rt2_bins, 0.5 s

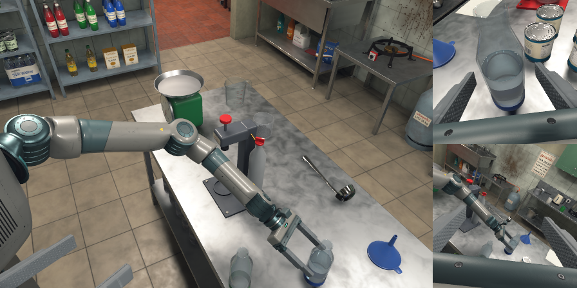R 486 -41 643, 30 93 -22, 94 -24 26, 128. L 875 410 105, 83 -22 -51, -26 -97 0, 100. Camera 746 -238 1112, -23 71 -66, 95 31 0

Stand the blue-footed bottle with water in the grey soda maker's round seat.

0 128 128 128 128 128 128 0 146 123 118 129 129 129 90
